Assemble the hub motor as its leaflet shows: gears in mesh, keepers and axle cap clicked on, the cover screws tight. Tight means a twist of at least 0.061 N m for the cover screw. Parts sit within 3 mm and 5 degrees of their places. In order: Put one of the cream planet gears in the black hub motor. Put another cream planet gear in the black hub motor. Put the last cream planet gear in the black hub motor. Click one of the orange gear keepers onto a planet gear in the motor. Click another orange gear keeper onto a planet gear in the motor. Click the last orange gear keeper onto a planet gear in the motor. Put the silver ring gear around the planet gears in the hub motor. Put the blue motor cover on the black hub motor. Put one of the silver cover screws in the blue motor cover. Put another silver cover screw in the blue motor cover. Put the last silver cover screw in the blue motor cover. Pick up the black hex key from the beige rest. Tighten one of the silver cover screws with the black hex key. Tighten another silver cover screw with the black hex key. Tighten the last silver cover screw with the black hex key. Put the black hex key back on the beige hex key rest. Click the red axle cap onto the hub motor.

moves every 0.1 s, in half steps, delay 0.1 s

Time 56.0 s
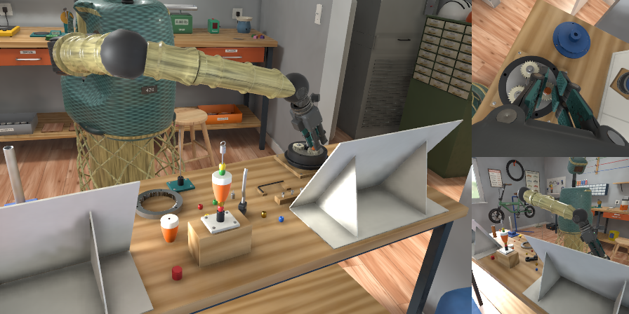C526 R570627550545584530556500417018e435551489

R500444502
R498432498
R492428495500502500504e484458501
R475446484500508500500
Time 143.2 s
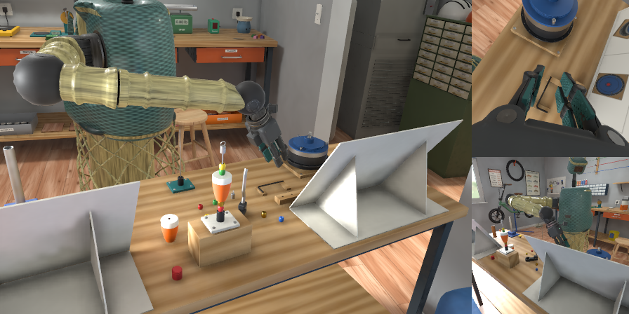C526 R533627517542585532562499422033e392562468

R485538487504518496500
R494534495502508498500
R498524498500502500500
R500510500
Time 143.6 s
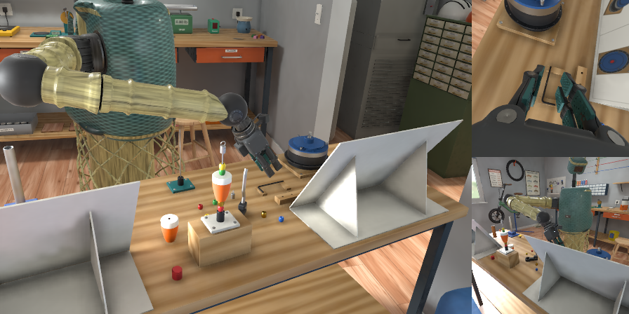C526 R528633513551582526545500411033e385563466

R500502502
R500500502
hold
R502502502500500500488
R502516504
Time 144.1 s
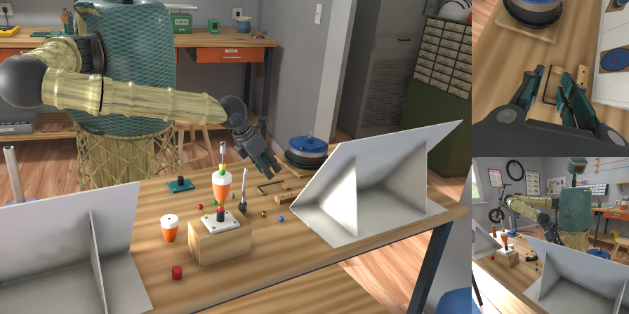C526 R528635513551582526545500411033e386564466

R500530504500500500483
R500538502
R500536500
R500528502
